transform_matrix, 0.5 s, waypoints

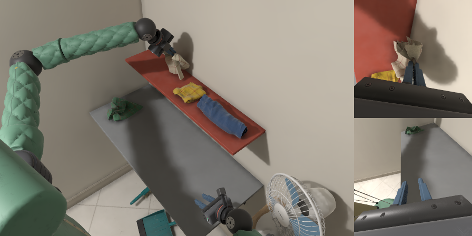R 582 37 156, -6 84 -53, 100 7 0, 28. L 818 585 456, 64 3 -77, 77 4 64, 4. Base. Camera 208 -330 1164, 39 57 -72, 82 -57 0
right matrix: -0.033 0.998 -0.060 0.582 0.532 0.068 0.844 0.037 0.846 -0.004 -0.533 0.156; gripper: 0.028
left matrix: -0.051 0.766 0.640 0.818 0.999 0.040 0.032 0.585 -0.001 0.641 -0.767 0.456; gripper: 0.004
base: 0.000 0.000 0.000

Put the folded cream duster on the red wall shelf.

right matrix: -0.033 0.998 -0.060 0.581 0.531 0.068 0.844 0.037 0.846 -0.004 -0.533 0.155
left matrix: -0.052 0.755 0.654 0.850 0.999 0.039 0.034 0.587 0.001 0.655 -0.756 0.442; gripper: 0.000
